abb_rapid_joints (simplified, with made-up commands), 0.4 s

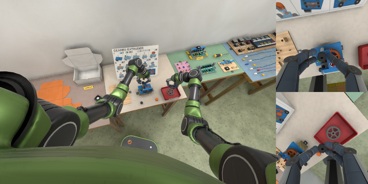R joints 4 21 68 52 -82 95, 620 -144 133, 5 20 -98, -23 -95 -21, 16, tips 0 -18 145, 12 15 146, -12 15 146. L joints -8 23 65 38 -80 101, 611 85 118, -1 3 -100, 11 -99 -3, 28, tips 0 23 145, 12 -22 146, -12 -21 146. Torso joints 826. Base. Head 13 63. Camera 97 14 961, 44 10 -89, 22 -98 0
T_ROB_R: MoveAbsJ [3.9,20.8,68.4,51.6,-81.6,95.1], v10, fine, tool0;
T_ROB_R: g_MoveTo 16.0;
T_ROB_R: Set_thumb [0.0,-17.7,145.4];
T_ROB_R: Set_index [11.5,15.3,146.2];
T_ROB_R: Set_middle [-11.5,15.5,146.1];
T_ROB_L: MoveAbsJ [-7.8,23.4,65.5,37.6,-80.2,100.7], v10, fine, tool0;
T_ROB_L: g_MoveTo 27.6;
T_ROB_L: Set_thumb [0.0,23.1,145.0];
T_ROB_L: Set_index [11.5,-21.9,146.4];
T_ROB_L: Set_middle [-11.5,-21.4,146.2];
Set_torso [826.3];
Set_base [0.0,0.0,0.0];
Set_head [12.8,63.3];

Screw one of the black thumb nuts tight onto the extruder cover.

T_ROB_R: MoveAbsJ [3.9,20.9,68.2,51.6,-81.5,95.0], v10, fine, tool0;
T_ROB_R: g_MoveTo 1.5;
T_ROB_R: Set_thumb [0.0,-10.2,143.1];
T_ROB_R: Set_index [11.5,10.7,144.7];
T_ROB_R: Set_middle [-11.5,8.8,143.7];
T_ROB_L: MoveAbsJ [-12.5,15.6,76.7,11.7,-54.8,161.3], v300, fine, tool0;
T_ROB_L: g_MoveTo 26.5;
T_ROB_L: Set_thumb [0.0,21.1,145.0];
T_ROB_L: Set_index [11.5,-19.5,146.4];
T_ROB_L: Set_middle [-11.5,-19.4,146.2];
Set_base [-0.1,0.0,0.0];
